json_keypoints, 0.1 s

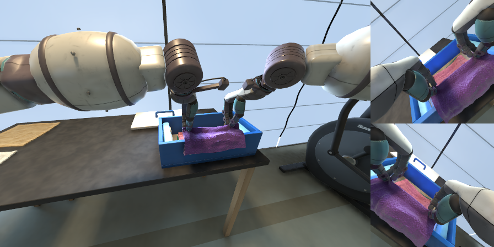R 681 -295 163, 3 0 -100, 99 13 2, 0, tips 22 52 151, 29 70 154, 6 66 152. L 685 -115 164, 2 0 -100, -98 19 -2, 0, tips 23 -50 152, 30 -71 154, 6 -68 152. Base. Head -11 29. Camera 276 -18 405, 86 -17 -48, -20 -98 0
{"right": {"points": [678.0, -294.5, 282.6, 671.2, -296.3, 162.4, 691.0, -293.7, 162.9], "thumb": [21.9, 52.0, 151.3], "index": [29.4, 70.4, 154.4], "middle": [6.2, 65.6, 152.0]}, "left": {"points": [682.8, -114.0, 284.2, 675.7, -112.6, 164.0, 695.3, -116.5, 164.5], "thumb": [22.5, -49.8, 151.5], "index": [30.0, -70.9, 154.4], "middle": [6.4, -68.0, 152.5]}, "base": [0.0, 0.0, 0.000], "head": [-0.200, 0.499]}

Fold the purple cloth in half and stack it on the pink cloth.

{"right": {"points": [686.8, -294.4, 273.8, 683.5, -295.9, 153.4, 703.3, -293.3, 154.5], "thumb": [25.0, 78.1, 139.2], "index": [28.9, 50.0, 146.1], "middle": [6.2, 60.8, 149.5]}, "left": {"points": [691.1, -114.5, 275.6, 688.0, -112.8, 155.2, 707.6, -116.6, 156.3], "thumb": [25.3, -77.1, 139.3], "index": [29.0, -50.3, 145.9], "middle": [6.7, -61.7, 149.6]}, "base": [0.0, 0.2, 0.000], "head": [-0.201, 0.499]}
